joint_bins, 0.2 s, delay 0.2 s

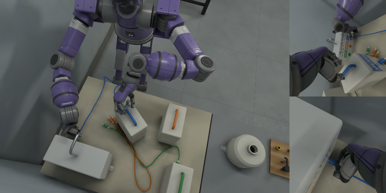R joints 89 23 -55 65 43 -95 134, 647 -169 819, 25 45 -86, -12 -87 -49, 0, tips 18 35 106, 21 55 108, 6 44 73, -10 40 65. L joints 118 41 -75 123 53 -84 22, 528 85 1047, 39 36 -85, -68 73 0, 31, tips 15 -24 124, 24 -70 125, 6 -70 125, -10 -40 66. Torso joints 394. Base. Camera 814 166 1840, -41 -2 -91, -16 99 5

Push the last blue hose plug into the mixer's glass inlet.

130 126 128 123 129 128 126 0 128 128 128 128 128 128 128 128 127 128 128 127 128 128 128 128 128 128 128 82 128 128 128 128 128 128 128 128 128 128 128 128 128 128 128 128
